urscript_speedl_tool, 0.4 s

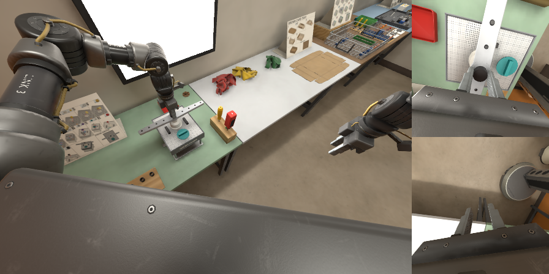R 488 467 234, 0 100 0, -56 0 -83, 35. L -173 549 472, 0 100 0, 54 0 -84, 30. Base. Camera 1602, 0 86 52, 100 0 0

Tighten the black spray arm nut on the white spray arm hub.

speedl(in_tool([0.000, 0.000, 0.000, 0.00, 0.00, 0.00]), a=5) # right
rq_move(173) # right
speedl(in_tool([0.000, 0.001, 0.001, 0.02, 0.01, 0.17]), a=5) # left
rq_move(255) # left
set_base([0.000, 0.000, 0.000])
